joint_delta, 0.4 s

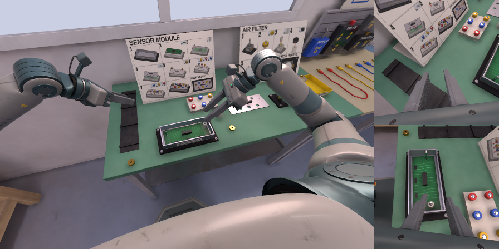R joints 37 55 -24 134 -89 88 -13, 462 -205 945, 13 56 -82, 97 -25 -1, 43. L joints 69 47 -61 127 -111 72 26, 590 100 988, 42 -51 -75, -77 -64 0, 34. Torso joints 655. Camera 126 -21 1371, 57 -17 -80, -28 -96 0

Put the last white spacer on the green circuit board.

R449569563439460445544500
